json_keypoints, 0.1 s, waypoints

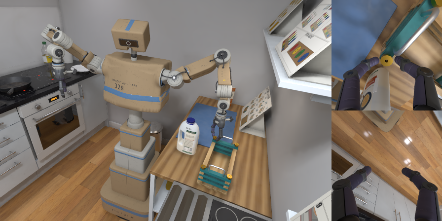R 294 -311 331, 1 0 -100, 80 61 0, 62, tips 0 -40 146, 0 39 147. L 70 582 131, 0 0 -100, 84 55 0, 31, tips 0 24 146, 0 -23 146. Base. Camera 1076 544 837, -83 -24 -50, -32 94 7
{"right": {"points": [293.4, -310.9, 451.5, 261.5, -336.1, 331.4, 326.7, -286.4, 331.6], "thumb": [0.0, -39.6, 146.3], "index": [0.0, 39.0, 146.8]}, "left": {"points": [70.8, 581.3, 250.6, 91.5, 595.6, 130.5, 49.1, 567.7, 130.7], "thumb": [0.0, 24.2, 146.4], "index": [0.0, -23.2, 146.4]}, "base": [0.0, 0.0, 0.000]}

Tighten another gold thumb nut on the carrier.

{"right": {"points": [293.5, -311.3, 451.4, 261.2, -336.8, 331.3, 327.2, -286.5, 331.5], "thumb": [0.0, -39.5, 146.3], "index": [0.0, 39.6, 146.8]}, "left": {"points": [70.6, 581.8, 250.1, 88.8, 594.5, 130.1, 51.3, 569.9, 130.1], "thumb": [0.0, 18.1, 145.4], "index": [0.0, -18.2, 146.4]}}
